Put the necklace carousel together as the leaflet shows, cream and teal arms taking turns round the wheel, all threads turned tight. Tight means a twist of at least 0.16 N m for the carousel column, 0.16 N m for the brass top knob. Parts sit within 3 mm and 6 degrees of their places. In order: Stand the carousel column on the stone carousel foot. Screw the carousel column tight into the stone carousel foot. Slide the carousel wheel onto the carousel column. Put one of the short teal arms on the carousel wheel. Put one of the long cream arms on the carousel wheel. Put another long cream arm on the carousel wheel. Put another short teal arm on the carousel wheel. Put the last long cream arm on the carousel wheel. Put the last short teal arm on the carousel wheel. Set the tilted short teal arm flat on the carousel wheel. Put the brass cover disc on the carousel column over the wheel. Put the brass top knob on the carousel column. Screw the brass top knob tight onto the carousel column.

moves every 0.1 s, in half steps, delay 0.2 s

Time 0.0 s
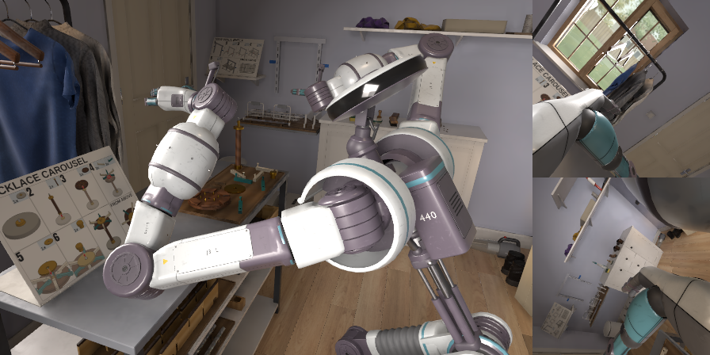C522 R549568633451512586584534542119t521486652i530630654m506630655e650522605 L439557547488519597599499513119t521513652i530370654m506370654e439633431

hold
Ri499500500m500498500
Ri497500500m500476498
Ri494500500m501446482
Ri493500499m502434454
Rm502453449
Rm502480464
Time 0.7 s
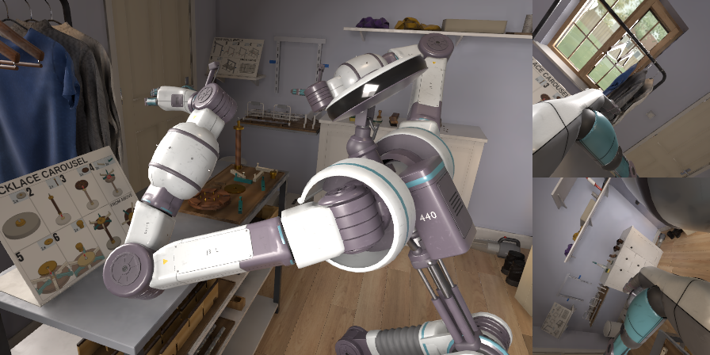C522 R549568633451512586584534542094t521486652i524628654m507574634e650522605 L439557547488519597599499513119t521513652i530370654m506370654e439633431

hold
Rm500498492
Rm500500494
Lt509495502i500496498m500499500
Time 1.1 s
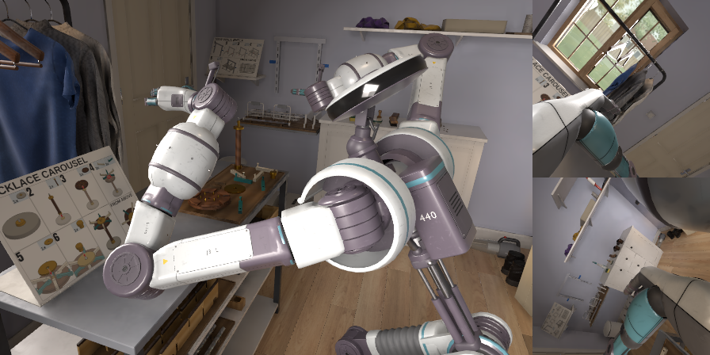C522 R549568633451512586584534542083t521486652i522625654m508554597e650522605 L439557547488519597599499513119t521513652i530370654m506370654e439633431

Lt546468501i502482492m500489498
Lt571431484i504471484m500472494
Lt561402459i506465476m500458485
Lt512395443i506469473m501456476
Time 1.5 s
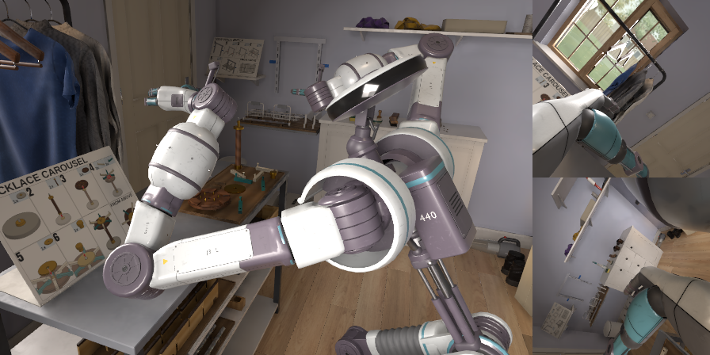C522 R549568633451512586584534543083t521486652i522625654m508554593e650522605 L439557547488519597599499513108t569483652i532352645m506356653e439633431

Lt479424455i504480481m501471479
Lt476465480i501494494m500489490
Lt486491497i501498498m500501501
Lt494505509i502509508m500531521
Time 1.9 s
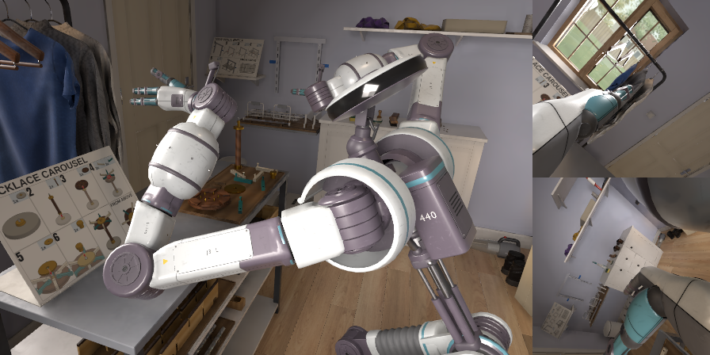C522 R549568633451512586584534543083t521486652i522625654m508554593e650522605 L439557547488519597599499513037t580377594i537327625m506313629e439633431

Lt490514517i503523518m500599520
Lt480521519i502532522m501628470
Lt471522513i502523514m501596432
Lt479515508i501513506m501536439
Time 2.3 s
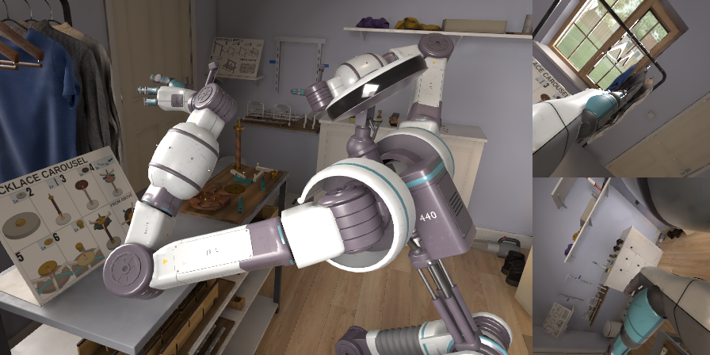C522 R549568633451512586584534542083t521486652i522625654m508554593e650522605 L439557547488519597599499513000t566389611i540348642m507416646e439633431

Lt489503498i500507503
Lt498503500m500500491
Lt500502500m500499494
L500502502
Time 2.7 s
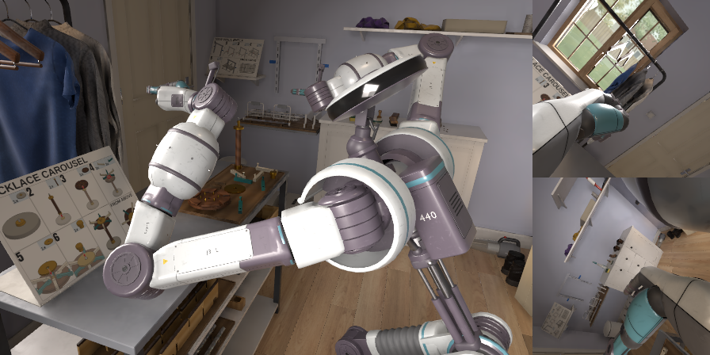C522 R549568633451512586584534543083t521486652i522625654m508554593e650522605 L439557547488519597599499513000t544401615i540363649m507451585e439633431

L503504506494502503500
L509512515489506508500
L513520526482512513500
L518532535474516517500e494480487
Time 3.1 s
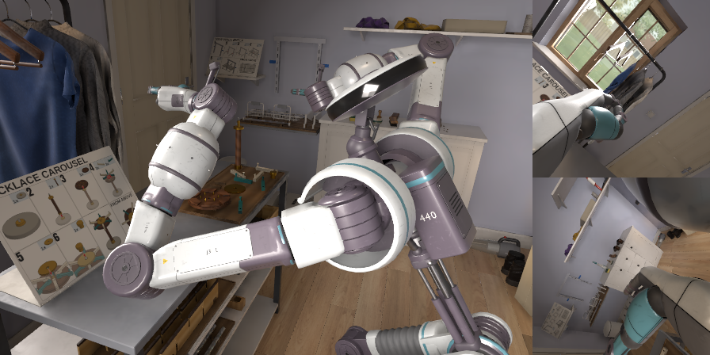C522 R549568633451512586584534542083t521486652i522625654m508554593e650522605 L440558548489522597599502511000t545404617i540364649m507451581e438633431

L521540541467520520500e489470482
L524552545462524525500e491466481
L524562545456530530500e490468479
L524570543455534532500e492464475
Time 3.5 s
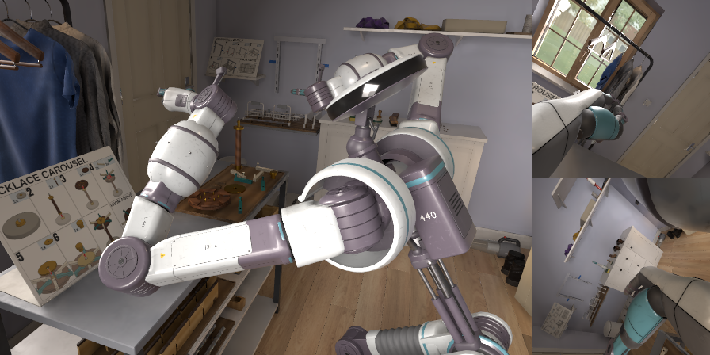C522 R549568633451512586584534542083t521486652i522625654m508554593e650522605 L444567556497541591599516496000t545404617i540364649m507451581e437628428

L521582539453536532500e491460473
L518586531453538532500e493456471
L512592522453540532500e495456468
L504594513453540532500e494456466
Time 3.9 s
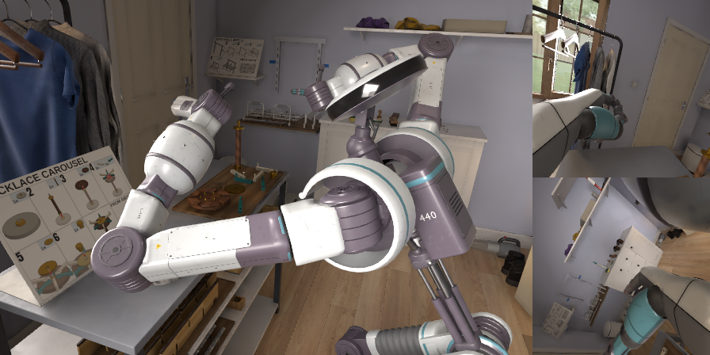C522 R549568633451512586584534542083t521486652i522625654m508554593e650522605 L449584563504568573588532465000t545404617i540364649m507451581e435620424

L499596506457540532500e496456466
L496592499460540529500e496458466
L490586490464538524500e498460466
L485580484467536522500e501464467
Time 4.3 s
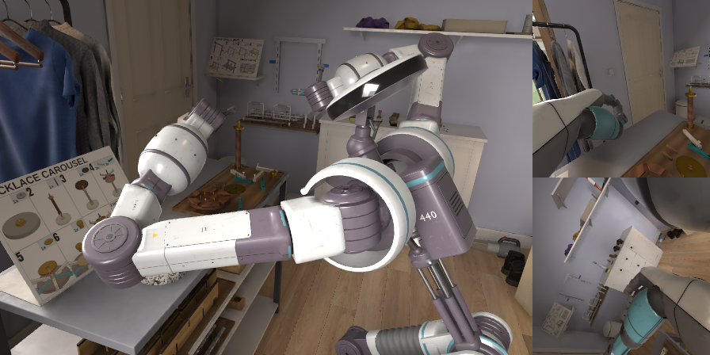C522 R549568633451512586584534543083t521486652i522625654m508554593e650522605 L450604564502588548566534433000t545404617i540364649m507451581e434611418

L481572481473534519500e502466465
L480566479476532516500e501470471
L478558479480526514500e502476473
L481546481486522511500e503480479
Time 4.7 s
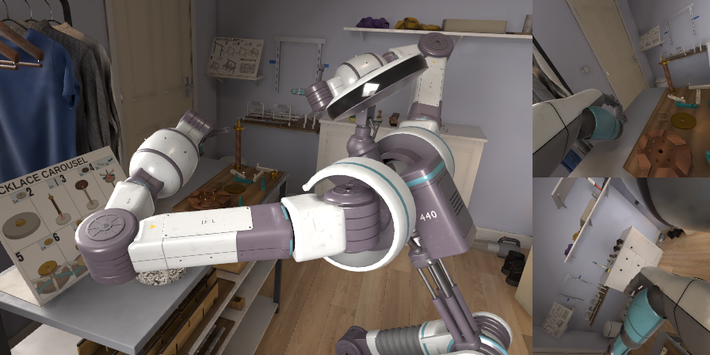C522 R549568633451512586584534543083t521486652i522625654m508554593e650522605 L446620559498596529543527414000t545404617i540364649m507451581e434604411

L483534485490518510500e503482481
L487528486491512506500e502488486
L492516491494508503500e501490494
L495508495498504502500e501496494
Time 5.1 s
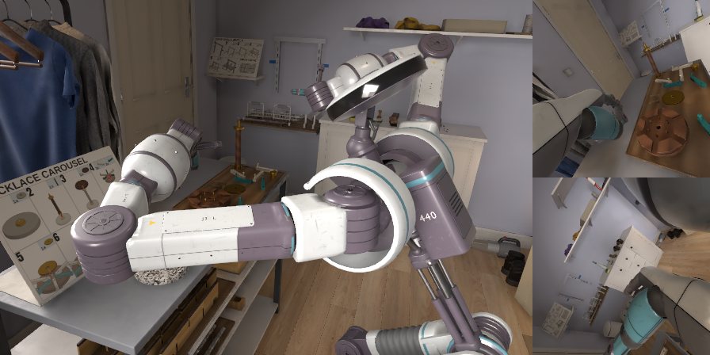C522 R549568633451512586584534543083t521486652i522625654m508554593e650522605 L442628556495598521530521407000t545404617i540364649m507451581e435601408

hold
L500500500500500500500
hold
hold
hold
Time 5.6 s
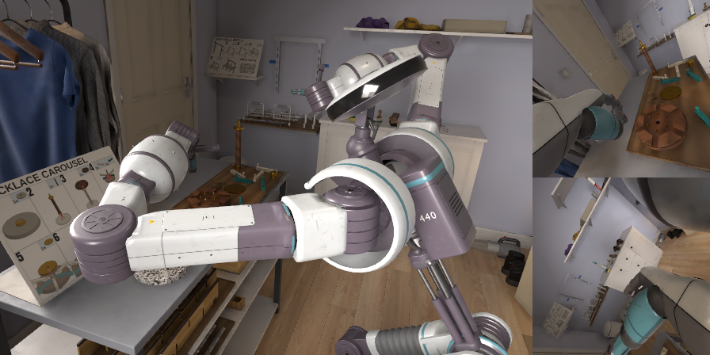C522 R549568633451512586584534542083t521486652i522625654m508554593e650523605 L442629555494598520528521406000t545404617i540364649m507451581e435600407

hold
R500502502498500500500
R501506506494500501500e506500499
R502512510492500501500e510500496
R502514514490500502500e511500496
R503520516486500502500e516504497
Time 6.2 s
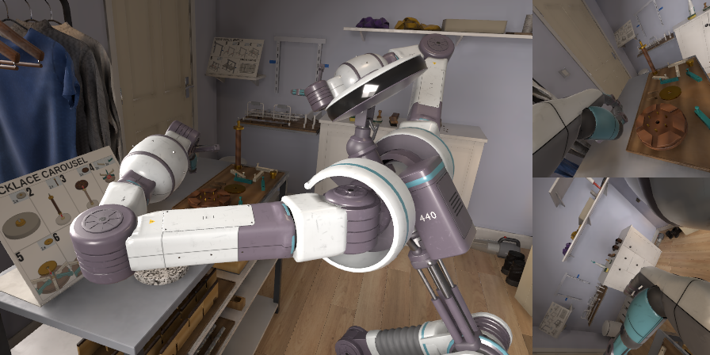C522 R549570634451515586584536541083t521486652i522625654m508554593e651523605 L442629555494598520528521406000t545404617i540364649m507451581e435600407

R503520518482500503500e520506497
R503526520478500504500e524508496
R502530522477498506500e528510495
R502532522473498509500e531510493
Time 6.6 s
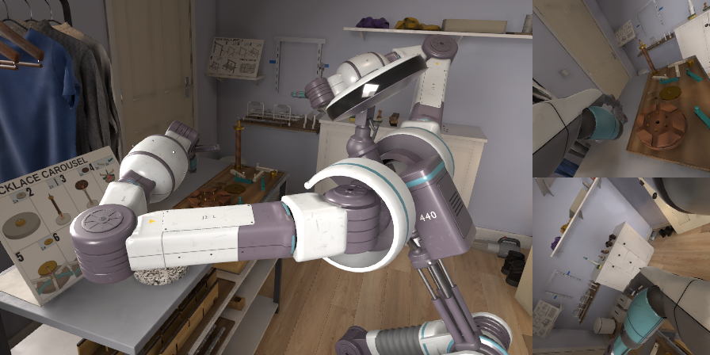C522 R549574637451523584583542537083t521486652i522625654m508554593e654524604 L442629555494598520528521406000t545404617i540364649m507451581e435600407

R502534522471498511500e534512494
R499534520468498516500e535514492
R497534517467498518500e537518494
R494534513463498522500e540522495
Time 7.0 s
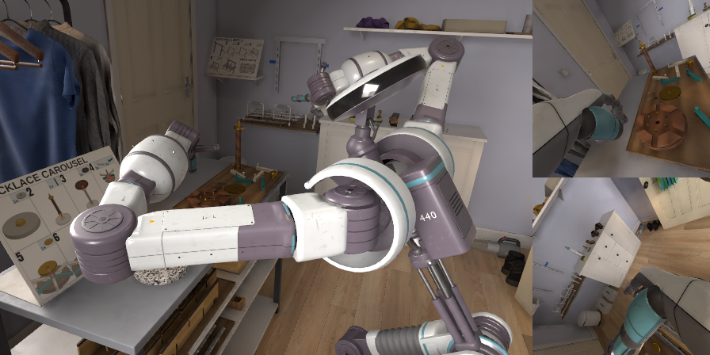C522 R549582641448535578579555528083t521486652i522625654m508554593e661526603 L442629555494598520528521406000t545404617i540364649m507451581e435600407

R490530512462498525500e542524495
R486526511460498529500e542526495
R481522509459496533500e544532495
R475512510460496539500e546532494
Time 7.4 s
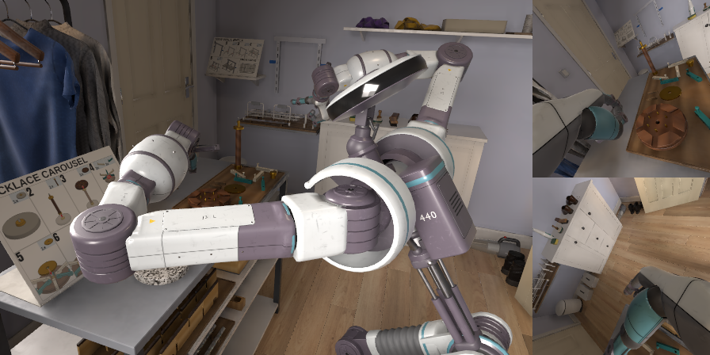C522 R547589643440544567567573512083t521486652i522625654m508554593e668530602 L442629555494598520528521406000t545404617i540364649m507451581e435600407

R471502511461498545500e546536496
R467490512460498549500e544540497
R466478516460500553500e544544499
R463464522463502559500e542548499
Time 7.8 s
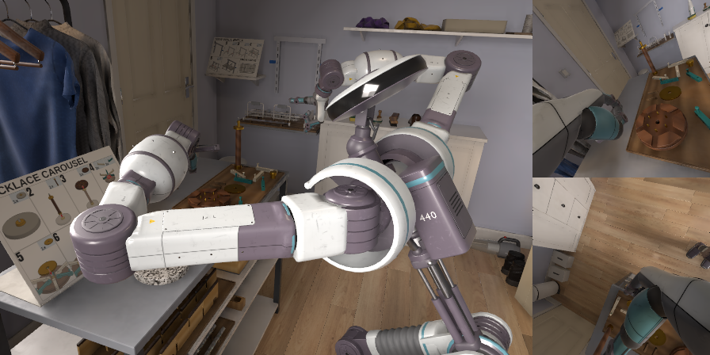C522 R540589645426540554541591490083t521486652i522625654m508554593e677537601 L442629555494598520528521406000t545404617i540364649m507451581e435600407

R465448532464504563500e540550499
R471436542465506567500e537554502
R477422555467508570500e535556502
R487412569470514572500e531558505
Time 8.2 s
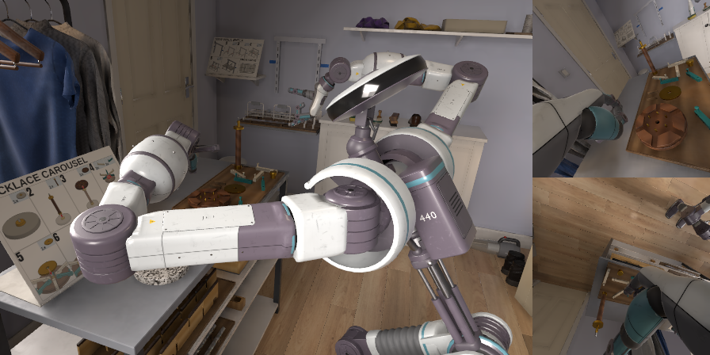C522 R533579651415518550500594465083t521486652i522625654m508554593e684546601 L442629555494598520528521406000t545404617i540364649m507451581e435600407

R500406585472518574500e528562507
R517402599472522576500e524560508
R534404614474526575500e520558509
R552410627474532573500e516558509
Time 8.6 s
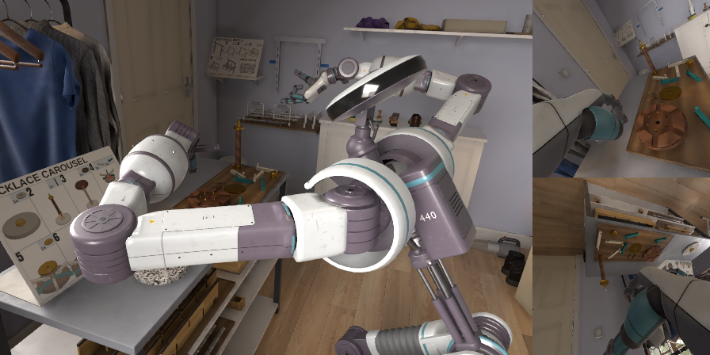C522 R532559668421487560451572451083t521486652i522625654m508554593e689557602 L442629555494598520528521406000t545404617i540364649m507451581e435600407

R570422638474538571500e508558513
R586438646473542569500e506558513
R603458651473546568500e502554514
R615480651472548564500e500554514
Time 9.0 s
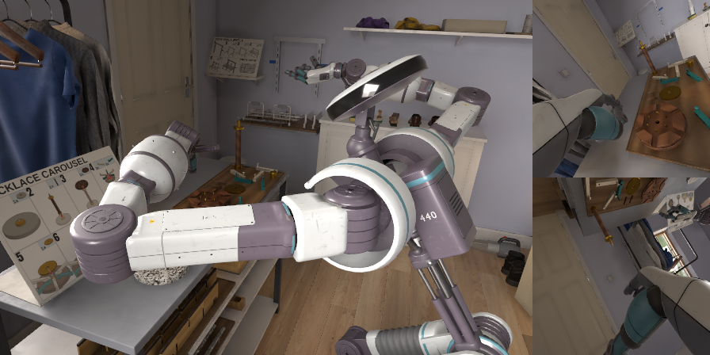C522 R547542696451467581413528459083t521486652i522625654m508554593e692568604 L442629555494598520528521406000t545404617i540364649m507451581e435600407

R625502649467552558500e493548517
R620518634463550557500e487546520
R607522605457544560500e487540518
R585518571454534565500e487534516
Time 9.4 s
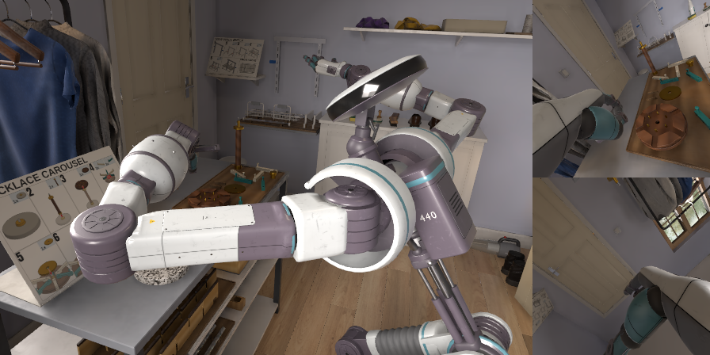C522 R573541726494476597402482489083t521486652i522625654m508554593e691578607 L442629555494598520528521406000t545404617i540364649m507451581e435600407

R565516548451526567500e485534517
R550520534449520568500e483530517
R537530526448518564500e479530520
R525540518447516560500e477524520
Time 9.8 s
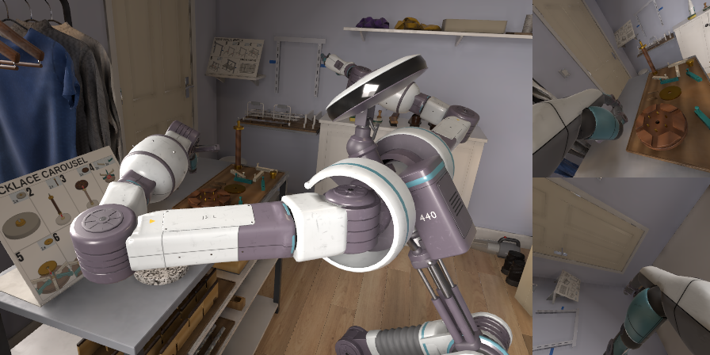C522 R589546738516513598421442520083t521486652i522625654m508554593e688585611 L442629555494598520528521406000t545404617i540364649m507451581e435600407

R511546506446514554500e475520520
R504548499448514550500e475514519
R499550494448512541500e473512521
R504554499450510529500
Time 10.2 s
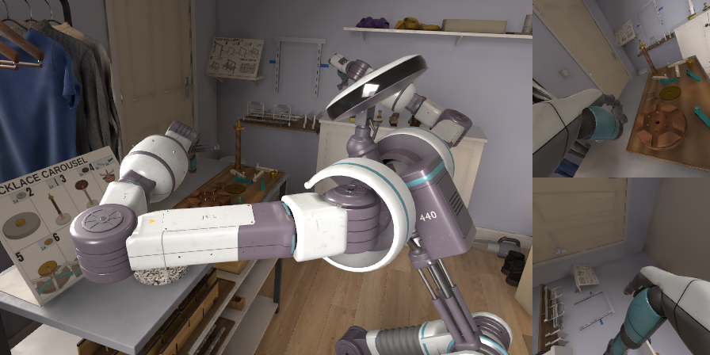C522 R593557740512553584450430551083t521486652i522625654m508554593e683589614 L442629555494598520528521406000t545404617i540364649m507451581e435600407

R509560505452510516500
R514562508455508508500
R511560504456504505500
R510552498458502503500
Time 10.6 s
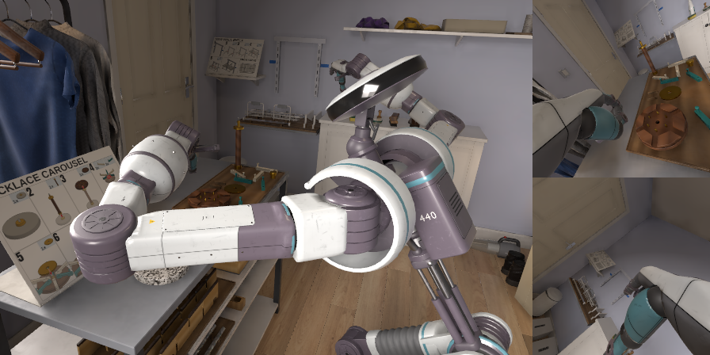C522 R594571739508579561464445576083t521486652i522625654m508554593e678591618 L442629555494598520528521406000t545404617i540364649m507451581e435600407

R503546491462498502500e472500517
R498540486464496502500e476494512 Le500496500
R495532483466496502500e476494512
R494526479468494501500e476496512 Le498500500
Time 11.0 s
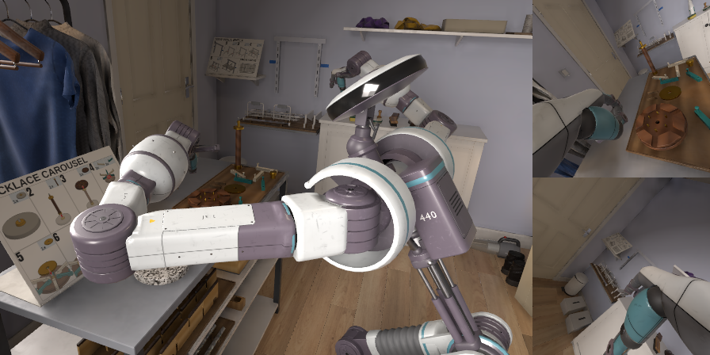C522 R595581737505593537465467587083t521486652i522625654m508554593e673591621 L442628555494598520528521406000t545404617i540364649m507451581e435600407

R492522479470492501500e478496512
R492516477474492502500e481496509
R490510477476492502500e481494509
R492510479480492501500e483496507
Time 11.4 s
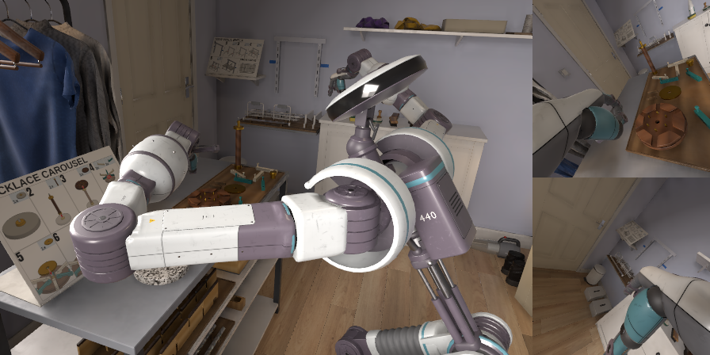C522 R593586732503598518461485591083t521486652i522625654m508554593e669590623 L442629555494598520528521406000t545404617i540364649m507451581e435599407

R493506483482492503500e485494507
R493504485484492503500e487496504
R494502487488494502500e488494502
R496500489492496499500e492494501
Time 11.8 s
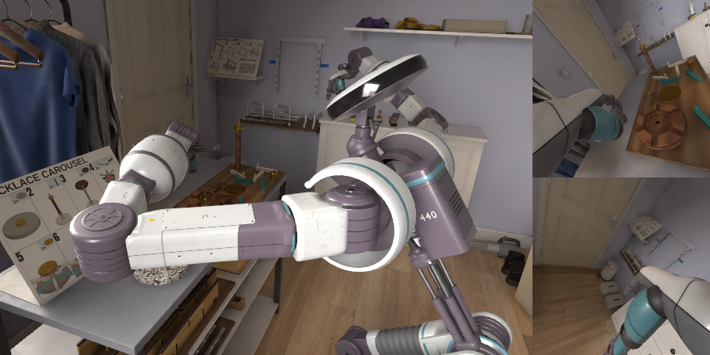C522 R592588728500600505456496590083t521486652i522625654m508554593e666589625 L442629555494598520528521406000t545404617i540364649m507451581e435599407

R499500492494498499500
R499500494496498501500
hold
R500500500
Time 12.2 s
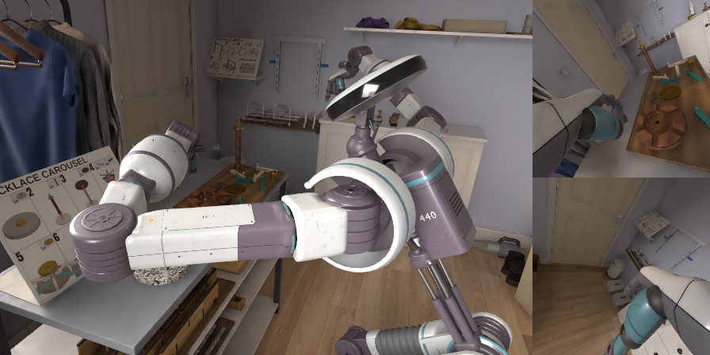C522 R591588725500600500454500589083t521486652i522625654m508554593e665589625 L442629555494598520528521406000t545404617i540364649m507451581e435599407

hold
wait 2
B499500502
B496498510
B491495523
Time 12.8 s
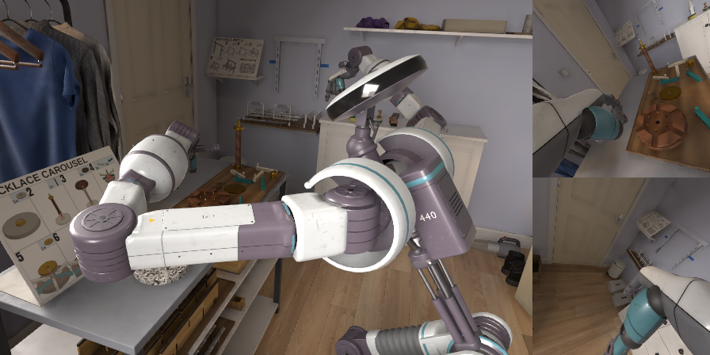C522 R591588725500600500454500589083t521486652i522625654m508554593e665589625 L442629555494598520528521406000t545404617i540364649m507451581e435599407

B485491538
B480488551
B476486562
B473484570
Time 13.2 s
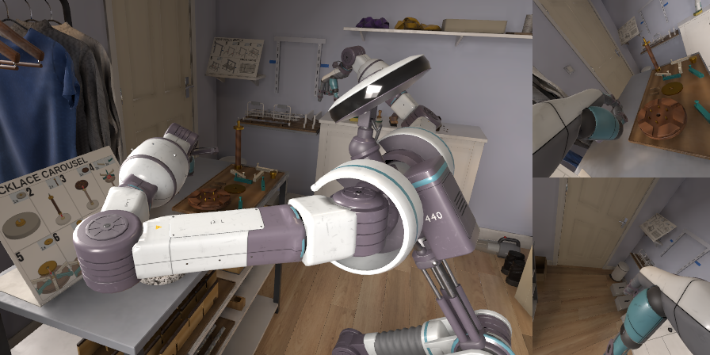C522 R575588723500600500447500585083t521486652i522625654m508554593e655589630 L440629542493598519535521409000t545404617i540364649m507451581e447599391

B471482576
B469481580
B469481581
B470481579
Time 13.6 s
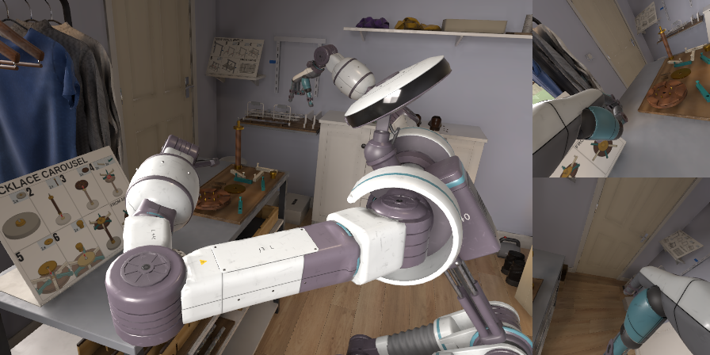C522 R536588712500600500431500573083t521486652i522625654m508554593e632589636 L439629507489598518552521417000t545404617i540364649m507451581e478599359

B472482574
B475484567
B478487557
B483490545
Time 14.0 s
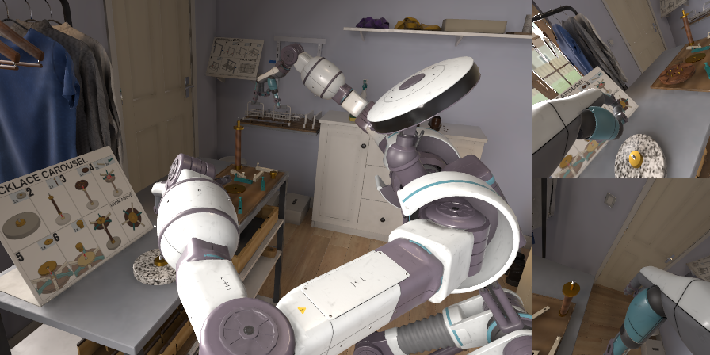C522 R497587691500600500417500556083t521486652i522625654m508554593e608589638 L447628470485598515569521431000t545404617i540364649m507451581e516600335

B488493532
B493497517
hold
hold
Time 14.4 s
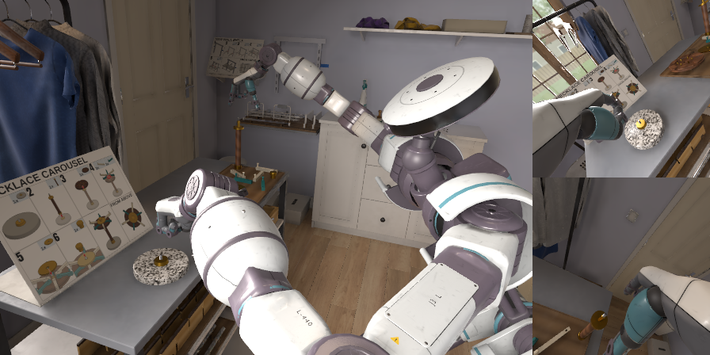C522 R478587676500600500411500546083t521486652i522625654m508554593e596589637 L455628451483598513577521439000t545404617i540364649m507451581e535600326

hold
hold
hold
hold
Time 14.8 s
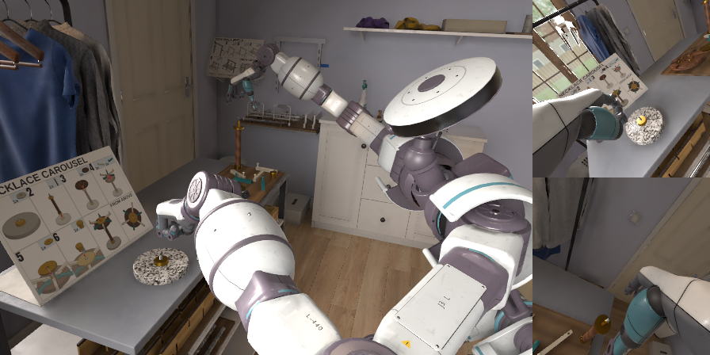C522 R478588676500600500411500546083t521486652i522625654m508554593e597589637 L455629451484598513577521439000t545404617i540364649m507451581e535599326

R498518498t500503501i499496501 L502522500
R495538497t500507501i500493500 L504548497
R493552497t500509501i500491500 L506580497
R493550497t500510500i500491499 L506594497e513538492
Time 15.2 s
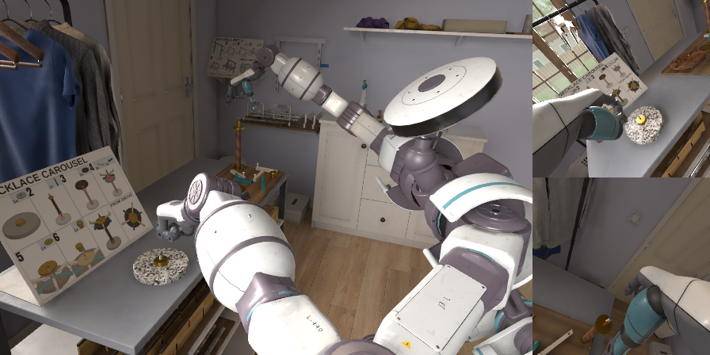C522 R478591676500600500411500546077t522489653i521620655m508554593e598589637 L455633451484598513577521439000t545404617i540364649m507451581e535602326

R495544497t500510500i500491500 L506594497
R498538498t500511500i500490500 L503578495
R500534500t500511500i500490500 L504558497
R500534500t500511500i500496500 L502544500
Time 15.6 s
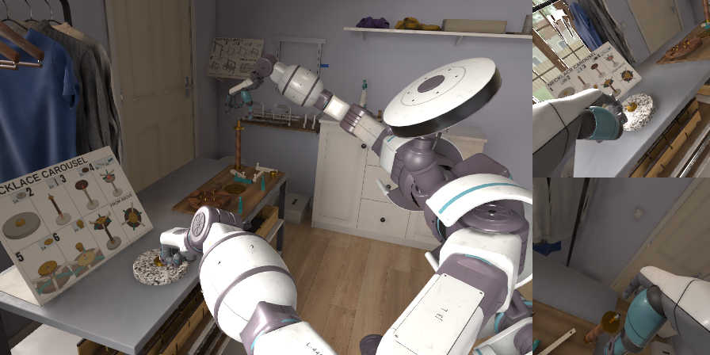C522 R477600675500600500411500546058t522503653i522608655m508554593e601591638 L456651450484598513577521440000t545404617i540364649m507451581e538609324

R500534500t500510500i500496500 L500534500
R500534500t500504500i500496500 L500530500
R500532500t500504500 L500520500
R500530500t500509499i501490499m500500499
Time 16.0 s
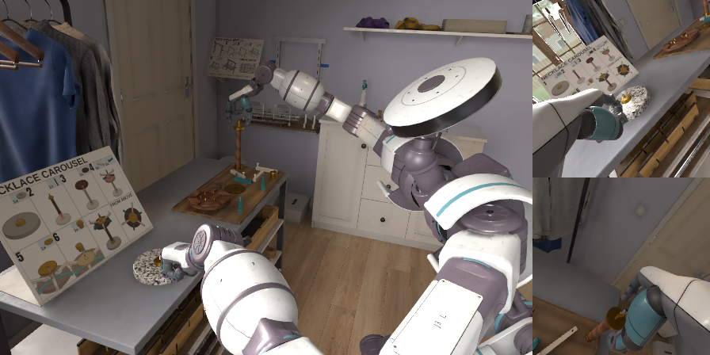C522 R477607675500600500411500546043t522515653i522601655m508554593e604592638 L456658450484598513577521440000t545404617i540364649m507451581e538614324

R500518500t499500500i500499500m500500501
Rt500499500m500500501
hold
hold
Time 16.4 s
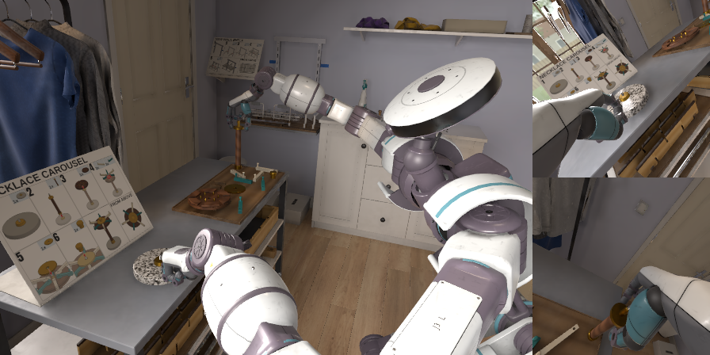C522 R477611675500600500411500546038t521517653i522597655m508554593e606592638 L456659450484598513577521440000t545404617i540364649m507451581e539614324

hold
L500506500
L500514500
L500522500
L500526500
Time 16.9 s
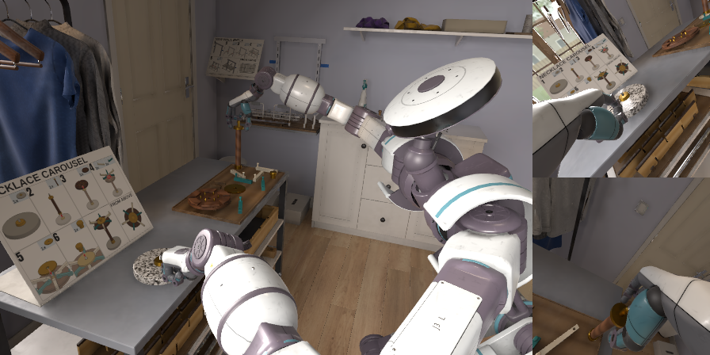C522 R477611675500600500411500546039t522517653i522598655m508554593e606592638 L456660450483598513577521440000t545404617i540363649m507451581e539615324

L500526500i500502501
hold
Li500505502
Li500506503
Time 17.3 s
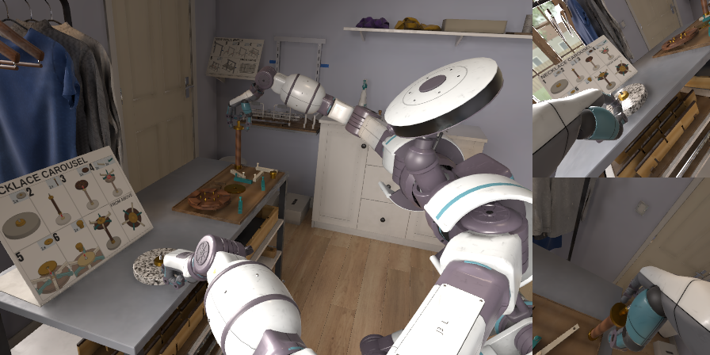C522 R477611675500600500411500545039t522517653i522598655m508554593e606592638 L457662450481597515576524440000t545404617i540360648m507451581e540617323

Li500506503
Li500507503
L498520500
hold
Li500507503
Rt500502500i500498500 Li500508503
R494504501t500503500i500497500m500500499
R492506501500500498500t500510499i500491499m500500497 L498522500i500509503
